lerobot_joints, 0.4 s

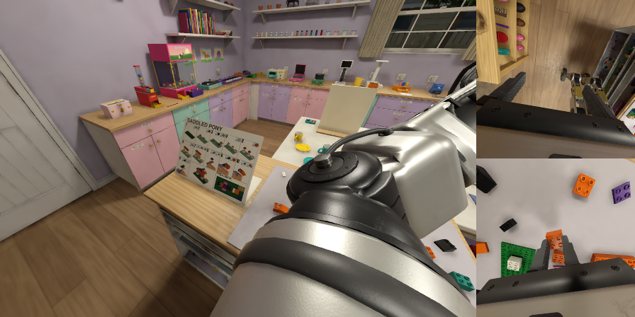R joints 55 132 -122 94 -55 34 -5, -52 -620 86, 0 -1 -100, -86 -51 1, 24. L joints -5 115 18 107 117 -94 23, 351 395 376, 0 0 -100, 0 -100 0, 110. Torso joints 431. Base. Head -58 36. Camera 86 -74 560, 43 -69 -59, -85 -53 0
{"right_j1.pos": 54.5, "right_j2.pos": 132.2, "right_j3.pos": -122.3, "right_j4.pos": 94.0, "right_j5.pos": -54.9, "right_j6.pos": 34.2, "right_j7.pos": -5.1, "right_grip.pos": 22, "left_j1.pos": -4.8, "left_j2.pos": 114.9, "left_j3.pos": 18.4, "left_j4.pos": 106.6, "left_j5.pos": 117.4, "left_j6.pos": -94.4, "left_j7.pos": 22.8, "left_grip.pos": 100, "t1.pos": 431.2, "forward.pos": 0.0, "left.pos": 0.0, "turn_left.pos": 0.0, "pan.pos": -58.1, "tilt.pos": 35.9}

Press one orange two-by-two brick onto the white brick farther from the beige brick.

{"right_j1.pos": 24.4, "right_j2.pos": 130.2, "right_j3.pos": -107.4, "right_j4.pos": 119.4, "right_j5.pos": -57.1, "right_j6.pos": 13.1, "right_j7.pos": 36.9, "right_grip.pos": 0, "left_j1.pos": -4.8, "left_j2.pos": 114.9, "left_j3.pos": 18.4, "left_j4.pos": 106.5, "left_j5.pos": 117.6, "left_j6.pos": -94.5, "left_j7.pos": 22.8, "left_grip.pos": 100, "t1.pos": 430.6, "forward.pos": 0.0, "left.pos": 0.0, "turn_left.pos": 0.0, "pan.pos": -58.0, "tilt.pos": 35.9}
